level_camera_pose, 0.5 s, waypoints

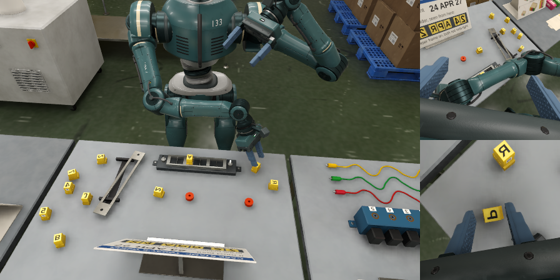R 189 759 662, 38 89 -26, -57 0 -82, 42. L 97 393 761, -66 58 -48, -62 -5 78, 110. Base. Camera 822, 1 71 71, 100 -2 0
R547690415538589474443500418042 L524598440434558452438495578110 B500500500

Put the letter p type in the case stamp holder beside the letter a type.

R547697415538589473441500419042
